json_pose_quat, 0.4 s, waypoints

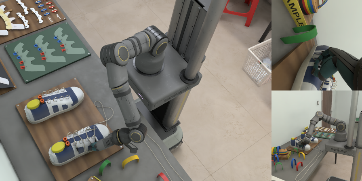R 460 192 856, 15 -57 -81, 98 -1 19, 0, tips 14 32 90, 16 44 92, 5 36 58. Base. Camera 720 670 2103, -37 -41 -83, -82 56 9
{"arm": {"position": [0.460, 0.192, 0.856], "rotation": [0.275, 0.694, 0.649, -0.146], "gripper": 0.000, "thumb": [0.014, 0.032, 0.090], "index": [0.016, 0.044, 0.092], "middle": [0.005, 0.036, 0.058]}, "base": [0.000, 0.000, 0.000]}

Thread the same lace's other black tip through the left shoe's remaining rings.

{"arm": {"position": [0.460, 0.192, 0.855], "rotation": [0.276, 0.692, 0.651, -0.145], "gripper": 0.005, "thumb": [0.014, 0.027, 0.090], "index": [0.015, 0.054, 0.091], "middle": [0.005, 0.037, 0.062]}}
